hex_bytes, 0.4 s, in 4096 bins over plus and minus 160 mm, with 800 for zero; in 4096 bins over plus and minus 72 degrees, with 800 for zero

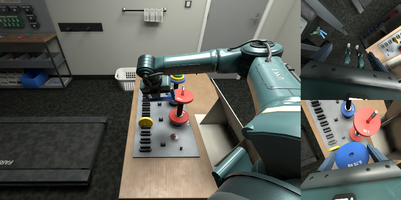R 48 396 512, 28 88 38, 96 -24 -17, 95. L -451 162 225, 0 100 0, 81 0 59, 110. Base. Head -36 39. Camera 658, 0 63 78, 100 0 0

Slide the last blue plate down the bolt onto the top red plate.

B40A9E83572AA479BF393800800800800800800000800800800800800
